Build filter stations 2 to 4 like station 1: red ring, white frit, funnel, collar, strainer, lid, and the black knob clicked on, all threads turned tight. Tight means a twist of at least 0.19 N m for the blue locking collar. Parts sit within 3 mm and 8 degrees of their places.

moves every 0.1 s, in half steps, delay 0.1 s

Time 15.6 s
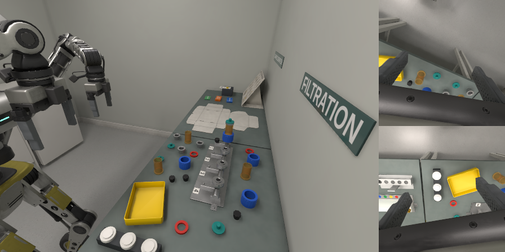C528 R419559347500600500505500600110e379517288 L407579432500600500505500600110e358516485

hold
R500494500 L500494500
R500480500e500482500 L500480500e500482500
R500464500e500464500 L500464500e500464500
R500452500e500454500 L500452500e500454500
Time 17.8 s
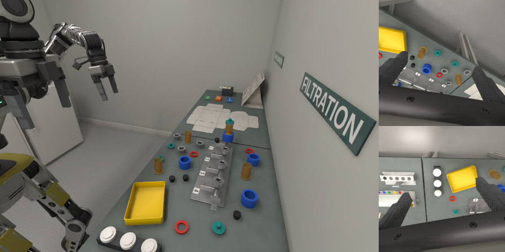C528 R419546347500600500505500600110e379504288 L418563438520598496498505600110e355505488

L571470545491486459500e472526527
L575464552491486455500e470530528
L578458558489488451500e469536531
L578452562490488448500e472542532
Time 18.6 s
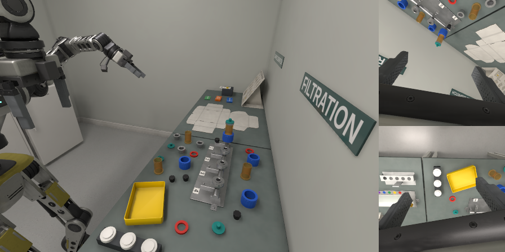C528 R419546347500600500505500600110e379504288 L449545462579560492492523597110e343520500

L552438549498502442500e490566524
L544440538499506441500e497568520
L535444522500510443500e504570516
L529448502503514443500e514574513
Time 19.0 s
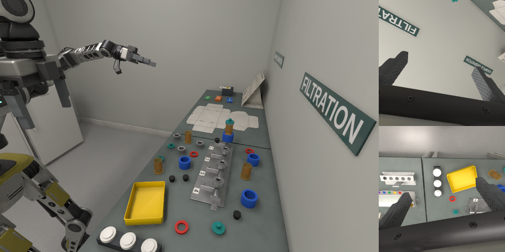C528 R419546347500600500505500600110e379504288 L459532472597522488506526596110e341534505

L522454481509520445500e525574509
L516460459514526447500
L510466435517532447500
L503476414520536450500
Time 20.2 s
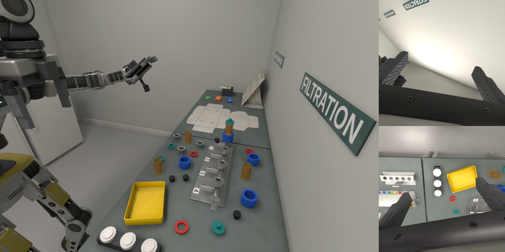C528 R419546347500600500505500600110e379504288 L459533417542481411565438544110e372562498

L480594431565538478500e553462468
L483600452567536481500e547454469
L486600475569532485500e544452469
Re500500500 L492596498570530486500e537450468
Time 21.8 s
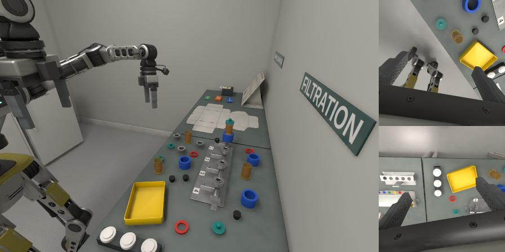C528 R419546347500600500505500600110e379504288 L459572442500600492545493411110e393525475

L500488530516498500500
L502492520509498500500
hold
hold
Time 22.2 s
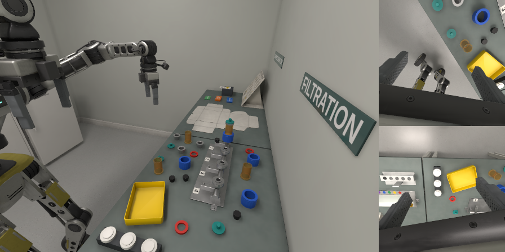C528 R419546347500600500505500600110e379504288 L459570446500600500546499411110e393523474

L500500500
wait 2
B502500504
B505500511
B509500520
L501502502 B514500530
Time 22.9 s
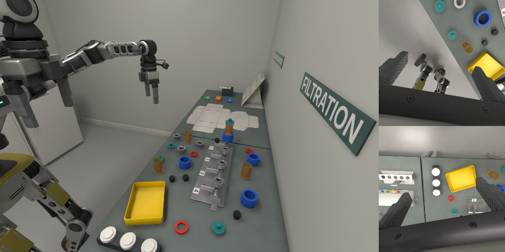C528 R421546349500600500503500600110e381504289 L459570449500600500548499412110e392523475

R501500502 B518501539
B522501548
L499500503501500502500 B525501555
R501500502 B528501562
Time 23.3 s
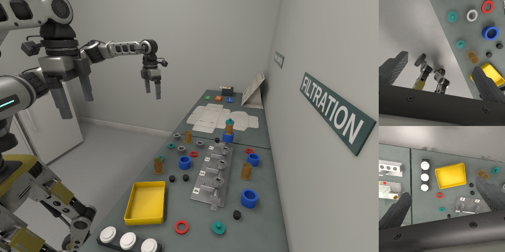C528 R432546362500600500491500600110e398504296 L457570465500600500558499419110e388523482

B531502568
B534503573
L499502503 B535503577
B536503580
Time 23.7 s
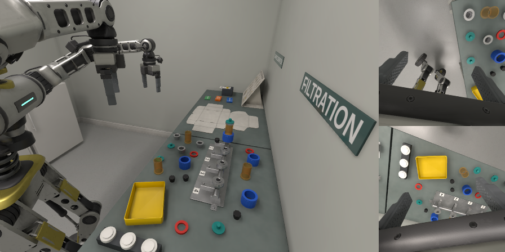C528 R446546385500600500471500596110e425504313 L449570492500600500573500432110e379523494

R498500501 B537503582
B538503583
B538503583
B537502582
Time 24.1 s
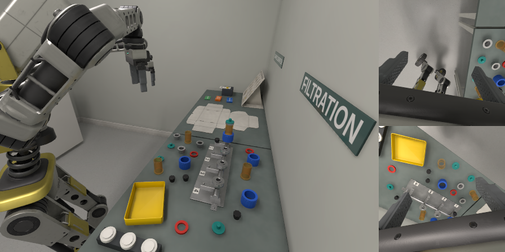C528 R457546416500600500448500586110e453504341 L434570520500600500588500452110e365523505

B536502579
B534502576
B532503571
B530502565
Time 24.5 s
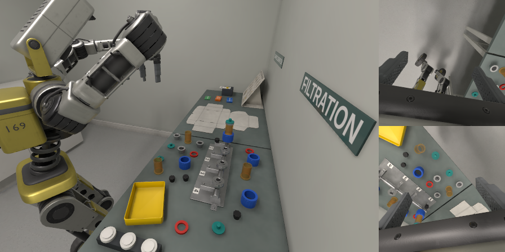C528 R459546447500600500430500571110e474504374 L413570543500600500596500473110e350523513

B527502559
B523501552
L502500499 B520501543
R501500497 B516500535
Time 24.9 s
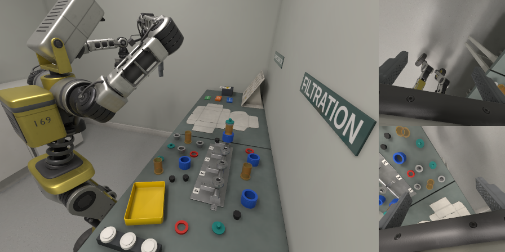C528 R456546469500600500419500559110e484504401 L395571556500600500600500490110e337523516

B512500526
L502498499 B507500517
L504498498
B502500494
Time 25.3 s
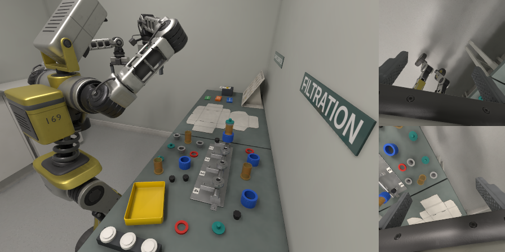C528 R455546478500600500415500553110e487504415 L387570561500600500600500497110e331523516

L501500497 B505500478
R504500498 L502500499 B509500462
B512499448
L504500500 B514499438
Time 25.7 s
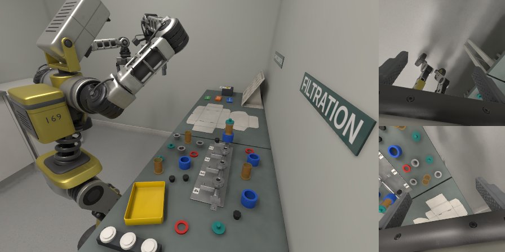C528 R461546474500600500419500559110e488504410 L400570562500600500599500489110e338523521

B515499431
B516499429
R500500500 B516499431
B514499438
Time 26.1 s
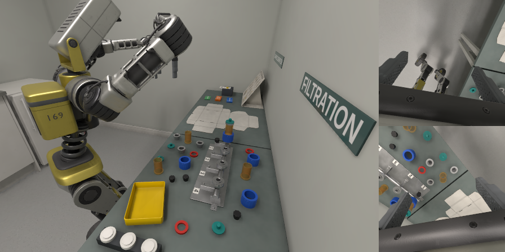C528 R477546462500600500433500574110e490504394 L436570560500600500595500469110e365523532

B511500448
B508500461
B505500477
L496500502
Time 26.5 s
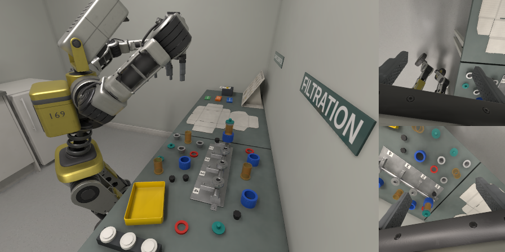C528 R486546451500600500444500583110e489504381 L459570554499600500590500456110e388523537

R499500503 B500500499
L496498502 B500500498
B501500496
R502500499 B502500494
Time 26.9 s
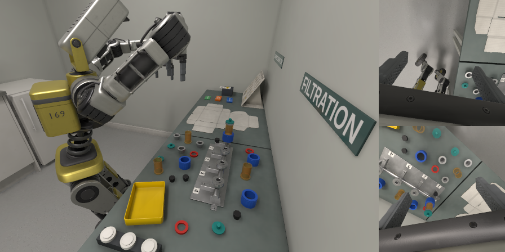C528 R486546451500600500445500584110e489504380 L460570554500600500589500455110e390523537

B502500493
B502500491
B502500490
B503500488
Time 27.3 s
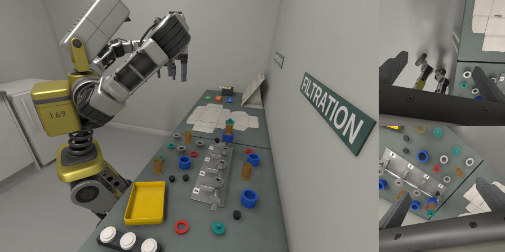C528 R488546449500600500447500585110e489504378 L464570553500600500588500453110e393523538

B503500487
B503500486
B503500486
B503500485
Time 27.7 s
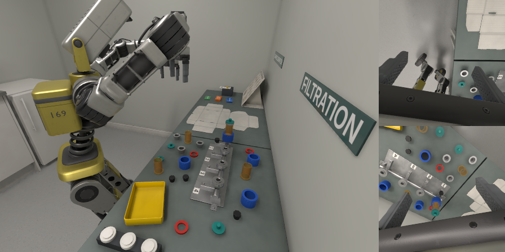C528 R490546445500600500451500587110e488504374 L471570550500600500586500449110e400523538

B504500484
B504500483
B504500482
B504500482
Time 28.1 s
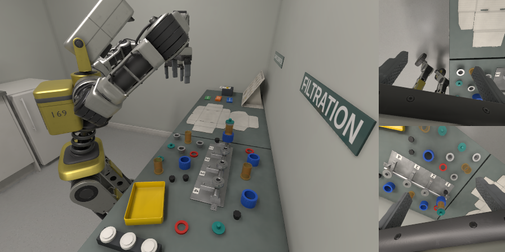C528 R493546442500600500455500589110e488504372 L478570547500600500584500446110e406523539

B504500482
B504500482
B504500482
B504499482
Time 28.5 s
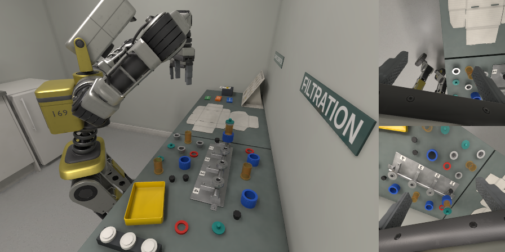C528 R495546437500600500459500591110e486504367 L486570543500600500581500441110e414523539

B504499483
B504500483
B503500483
B503500484
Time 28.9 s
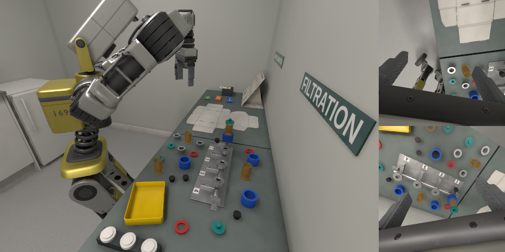C528 R498546432500600500464500593110e485504363 L494570539500600500578500437110e421523538

B503500485
B503500486
B503500487
B503500489
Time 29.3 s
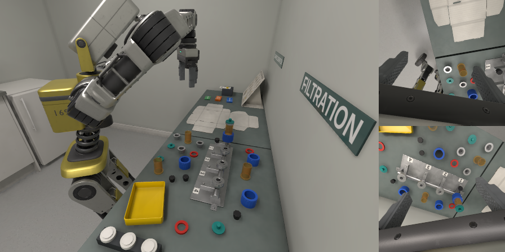C528 R499546429500600500468500595110e484504360 L500570535500600500575500434110e428523537

B503500490
B502500491
B501500492
B501500494
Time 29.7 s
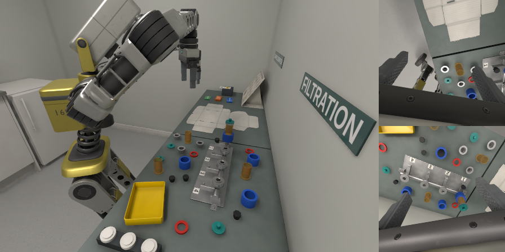C528 R500546426500600500471500596110e483504357 L504570532500600500573500432110e433523537

B501500496
B501500497
hold
hold
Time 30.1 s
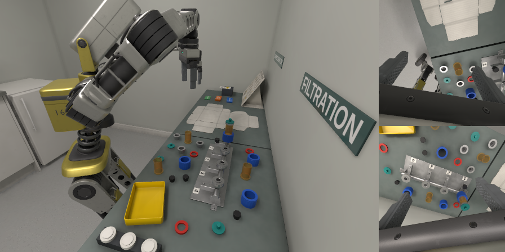C528 R501546425500600500472500596110e482504356 L506570531500600500572500431110e435523536

hold
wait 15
B500500498
B501500490
B501500476
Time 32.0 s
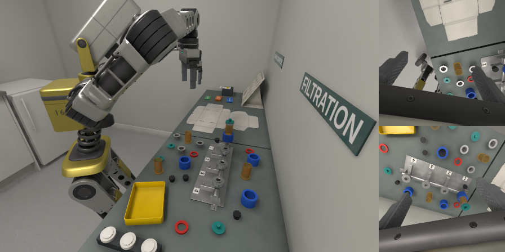C528 R501546424500600500473500596110e482504356 L506570531500600500572500430110e435523536

B502500460
R501500497 L503500496 B503500447
B503500437
R501500497 B504500430
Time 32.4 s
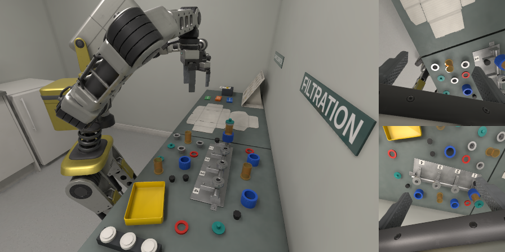C528 R501546412500600500485500599110e475504348 L520570517500600500563500422110e448523532

B504500427
L501500497 B504499427
B503499431
B503500438
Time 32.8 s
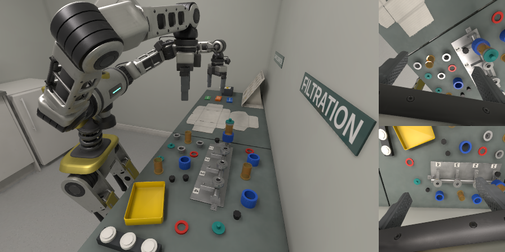C528 R497546388500600500509500600110e455504331 L541570485499600500542500409110e477523515

L499498503 B503500448
B502500460
R501500502 L499500503 B501500475
L499500503 B502500489
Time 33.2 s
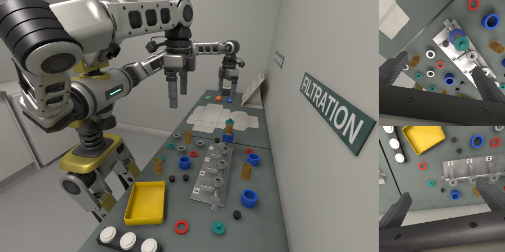C528 R494546377500600500521500598110e446504326 L549570468499600500531500405110e487523507

R500500504 L498500505 B511500487
B524500474
L504502495 B534499462
R505504493 B532499464
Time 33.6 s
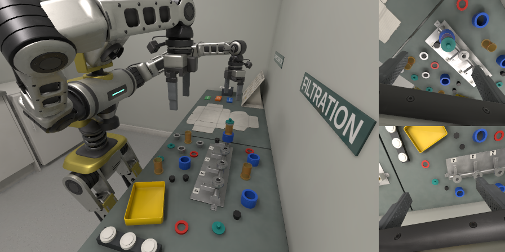C528 R497546371500600500526500596110e445504323 L557570459500600500526500403110e496523502

L501500497 B519499478
hold
R493496508 L492496507
L497500504
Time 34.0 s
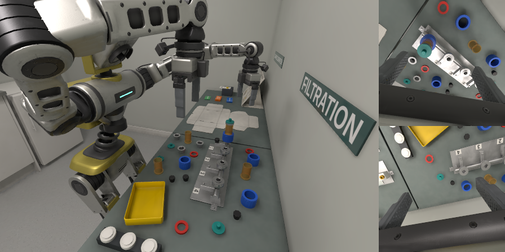C528 R501546363500600500532500595110e447504317 L566570448500600500520500402110e510523492

hold
hold
hold
hold
